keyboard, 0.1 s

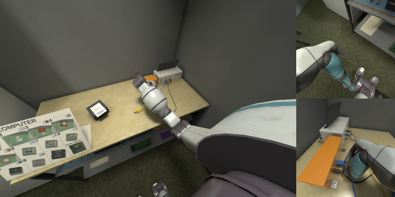R 3 657 703, -19 89 41, 95 7 29, 0, tips 24 46 134, 27 66 136, 9 55 79. L -233 845 -150, 47 88 7, 88 -47 6, 119, tips 21 14 152, 30 -130 154, 6 -130 154. Base. Head -31 49. Camera 1496, 0 75 66, 100 0 0

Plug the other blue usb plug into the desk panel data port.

R> i1
